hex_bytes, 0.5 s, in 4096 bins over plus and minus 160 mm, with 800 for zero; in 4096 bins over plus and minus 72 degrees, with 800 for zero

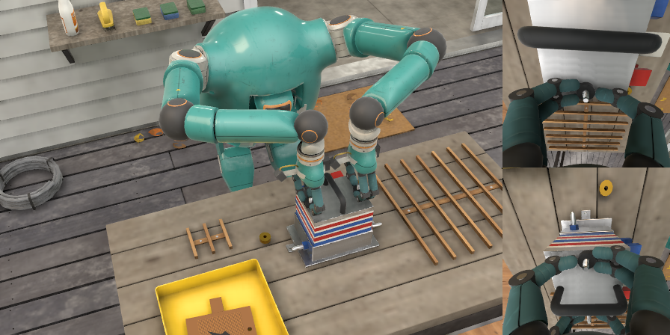R 88 1002 952, 1 100 -1, -31 1 95, 20, tips 0 -21 129, 12 16 131, -12 17 131. L 206 1001 991, -1 100 0, -30 0 95, 20, tips 0 21 130, 12 -16 131, -12 -17 131. Base. Camera 1146, -3 68 74, 100 5 0

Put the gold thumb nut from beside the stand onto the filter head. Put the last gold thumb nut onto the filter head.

8027F9668800800800B6C8007B68028008638008008558008027FF66A800800800B7480083E80180079D8008007A0801800800800
